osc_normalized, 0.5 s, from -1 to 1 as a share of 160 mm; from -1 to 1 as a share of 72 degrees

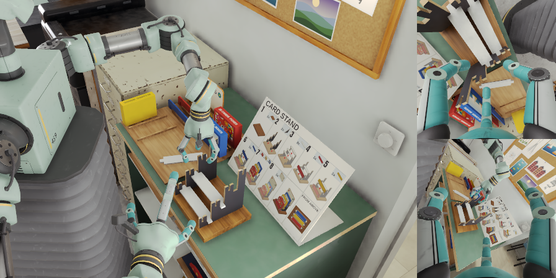R 423 -252 365, 8 99 -11, 97 -5 25, 142, tips 0 -82 147, 71 41 147, -71 41 147. L 476 105 190, -4 -5 -100, -84 -53 6, 68, tips 0 43 147, 36 -21 146, -36 -21 147. Base. Camera 527 -797 1017, -2 76 -64, 100 3 1

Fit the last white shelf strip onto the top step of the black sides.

[0.000, 0.000, 0.000, 0.000, 0.000, 0.000, -1.00, 0.000, 0.000, 0.000, 0.000, 0.000, 0.000, 0.000, 0.000, 0.000, 0.000, 0.000, 0.000, 0.000, 0.000, 0.000, -0.84, 0.000, 0.202, 0.011, 0.198, -0.117, 0.008, -0.190, -0.116, 0.005, 0.000, 0.000, 0.000]
